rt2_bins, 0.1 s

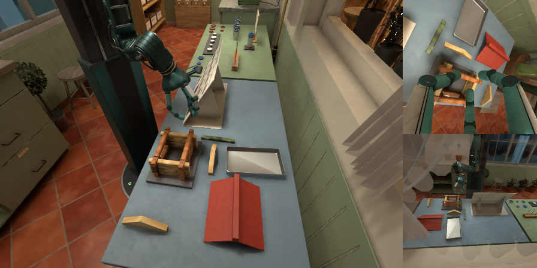R 363 -17 227, 53 -9 -85, 40 -86 33, 39, tips 0 -28 152, 24 14 152, -24 14 152. Base. Camera 747 -400 666, -46 53 -71, 77 63 -3

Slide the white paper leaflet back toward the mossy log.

0 131 137 132 118 119 155 186 128 128 128 128 128 128 128 128 128 128 128 128
